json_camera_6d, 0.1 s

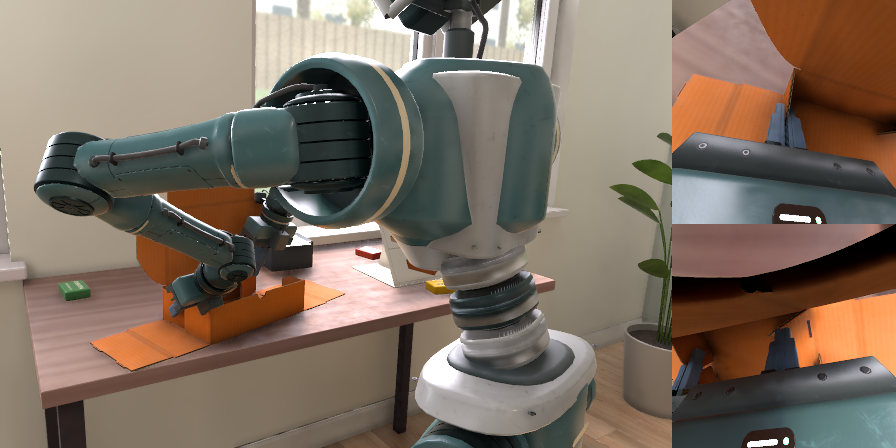R -179 98 1142, -40 86 32, 63 0 78, 0. L -299 161 994, -64 50 59, 61 -14 78, 2. Base. Camera 410, 4 -98 -20
{"right": {"position": [-0.179, 0.098, 1.142], "rotation": [-0.667, -0.514, 0.539, 0.628, 0.002, 0.779], "gripper": 0.000}, "left": {"position": [-0.299, 0.161, 0.994], "rotation": [-0.470, -0.856, 0.215, 0.610, -0.139, 0.780], "gripper": 0.002}, "base": [0.000, 0.000, 0.000]}

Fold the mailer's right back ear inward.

{"right": {"position": [-0.138, 0.077, 1.156], "rotation": [-0.698, -0.414, 0.584, 0.640, 0.006, 0.769], "gripper": 0.000}, "left": {"position": [-0.302, 0.170, 0.997], "rotation": [-0.428, -0.886, 0.180, 0.607, -0.134, 0.783], "gripper": 0.000}, "base": [0.000, 0.000, 0.000]}
